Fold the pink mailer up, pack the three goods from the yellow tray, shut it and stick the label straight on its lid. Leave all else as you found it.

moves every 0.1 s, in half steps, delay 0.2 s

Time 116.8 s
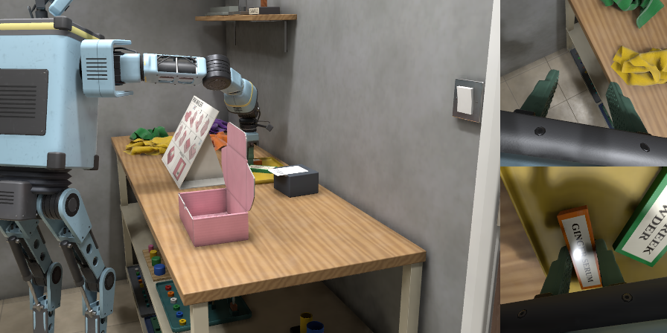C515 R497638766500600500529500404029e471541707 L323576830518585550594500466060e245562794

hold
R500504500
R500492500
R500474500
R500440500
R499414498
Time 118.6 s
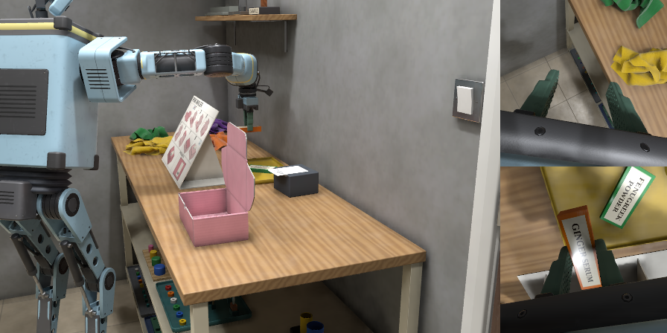C515 R497604766500600500529500404029e473531695 L323576830518585550594500466060e245562794

R501500497 B500501449
B501501439
B501501432
B501501429
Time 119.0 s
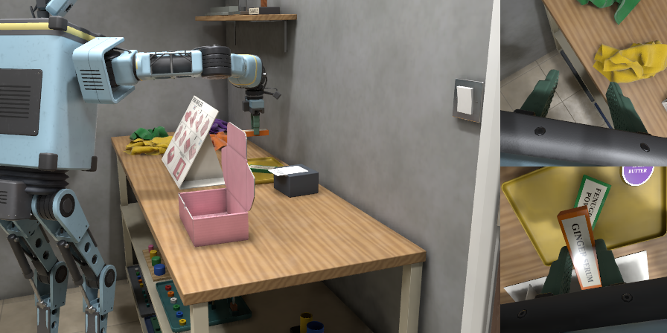C515 R504604744500600500517500401029e472531680 L340576829524585548589500455060e255562801

B500501429
B500501433
B501501440
B501500450
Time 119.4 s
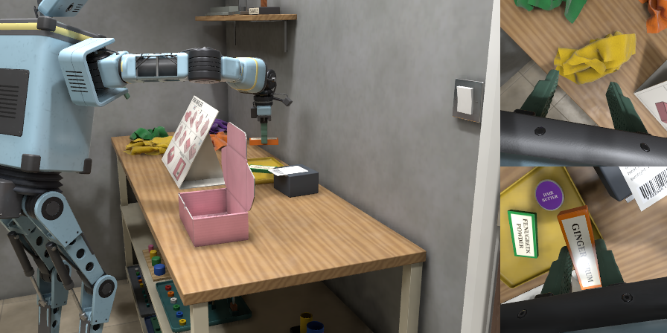C515 R510604707500600500496500400029e466531651 L367576824534585541578500437060e278562815

B500500464
B500500479
hold
hold
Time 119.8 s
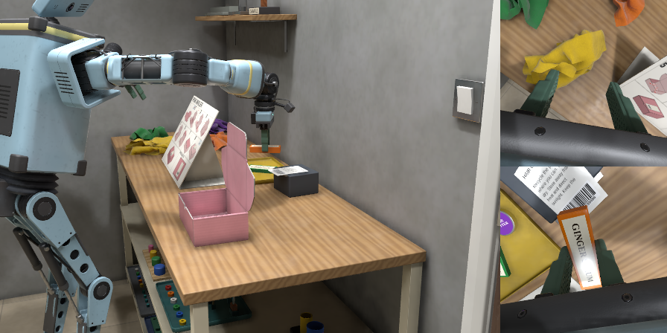C515 R510604683500600500483500401029e457531630 L383576818539585537569500428060e297562821

hold
hold
hold
R448506490500492500500
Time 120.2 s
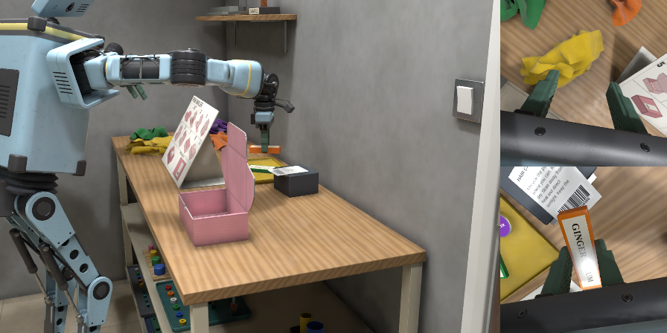C515 R510604681500600500482500402029e456531629 L385576818539585536568500427060e298562821

R396514482500482500500
R374516476500478500500
R374516476500478500500
R375518478500478500500
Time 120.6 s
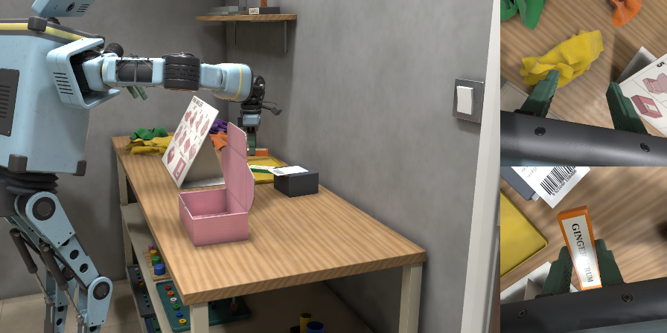C515 R500606679500600500488500401029e452533620 L385576818539585536568500427060e298562821

R375518478501478502500
R375516473499478503500e442526442
R381516462498478501500
R410514432500478500500
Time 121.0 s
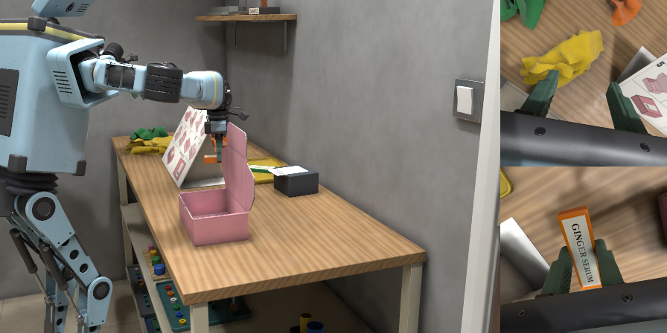C515 R473609674501600500505500400029e442538605 L385576818539585536568500427060e298562821

R444512400501480502500
R487506384501484502500e386516434
R519502378498486501500e401512452
R536500377498492501500e414504463
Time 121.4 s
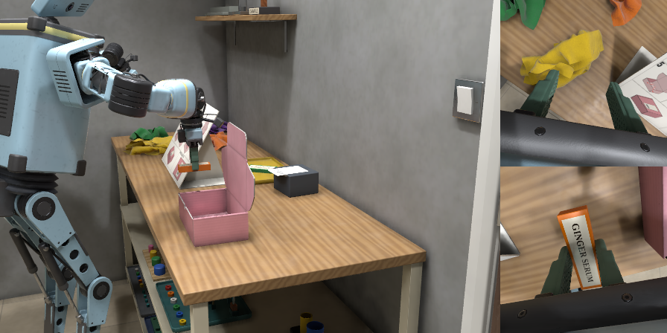C515 R453612657500600501522501402029e423543590 L385576818539585536568500427060e298562821

R539504379e433502477
R542522386e458504488
R541534404e481504495
R527526442
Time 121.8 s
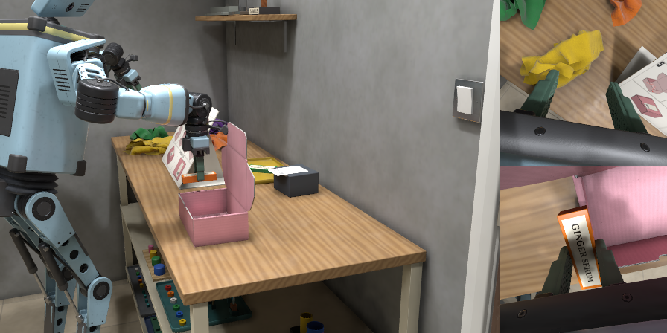C515 R460612631500600501527501404029e404545582 L385576818539585536568500427060e298562821

R512510482
hold
hold
hold
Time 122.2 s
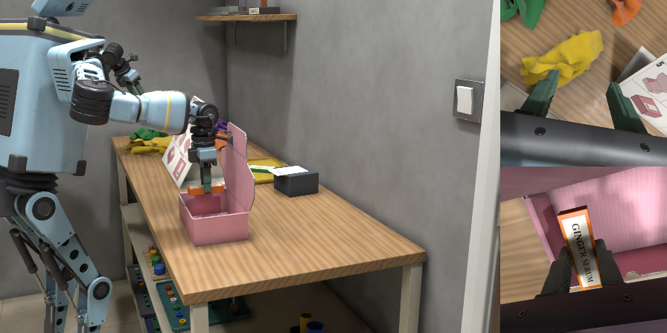C515 R465617621500600500527500404029e401545581 L385576817539585536568500427060e298562821

R500500500
R501526502
R503572507e521514508
R503592507500498500500e527522512
R502582506e524518511
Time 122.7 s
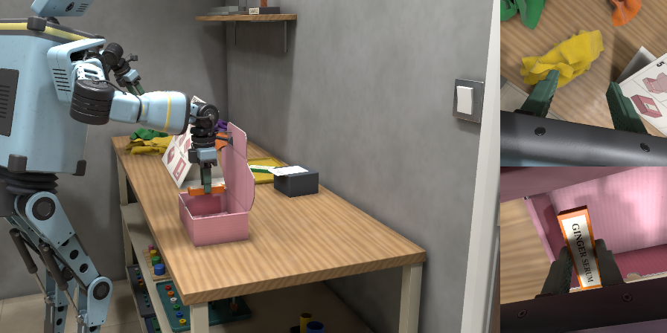C515 R465619621500600500527500404029e402546581 L385576817539585536568500427060e298562821

R501556502e517512508
R500532500
R500514500500500500510
R500504500500500500506
